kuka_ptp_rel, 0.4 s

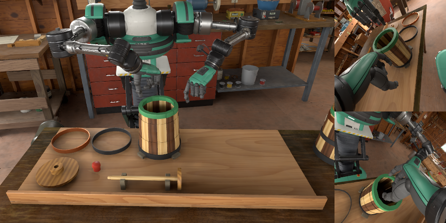R joints 96 21 -83 70 132 -91 -79, 459 6 1027, -13 6 -99, -65 75 13, 30, tips 15 11 125, 21 83 126, 5 29 96, -9 34 64, -20 35 59. L joints 76 81 -74 124 99 -53 -21, 413 199 953, -1 -3 -100, -50 86 -2, 30, tips 15 -11 125, 21 -82 125, 5 -30 81, -10 -35 64, -20 -35 58. Torso joints 255. Base. Camera 1305 -15 1440, -85 9 -52, 11 99 -1

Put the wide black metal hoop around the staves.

R: PTP_REL {A1 -0.10, A2 9.26, A3 -1.49, A4 7.64, A5 1.87, A6 10.96, A7 18.53}
R: GRIP(29.3)
R: SET_middle({middle_x 0.0, middle_y -0.3, middle_z -4.0})
L: PTP_REL {A1 5.00, A2 -6.31, A3 3.74, A4 9.94, A5 -14.79, A6 -3.33, A7 37.92}
L: GRIP(31.1)
L: SET_middle({middle_x 0.0, middle_y -1.4, middle_z -4.0})
